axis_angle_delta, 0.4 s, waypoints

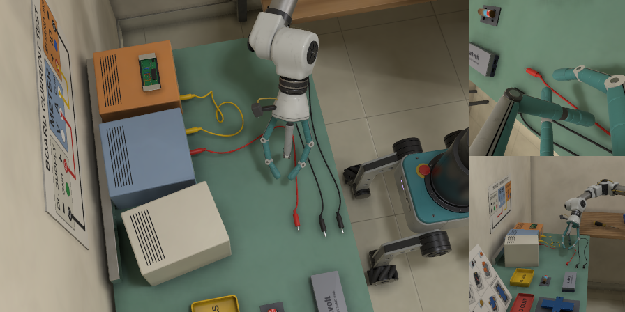R 568 62 74, 16 65 -74, -18 -72 -67, 43, tips 0 53 155, 14 8 199, -14 8 200. Camera 719 504 1351, -4 -37 -93, -99 15 -2

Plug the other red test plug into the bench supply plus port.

position: -1.4 6.6 -4.0; rotation: 0.07 -0.01 1.00 14.5; thumb: 0.0 0.0 0.0; index: 0.0 0.0 0.0; middle: 0.0 -0.1 0.0
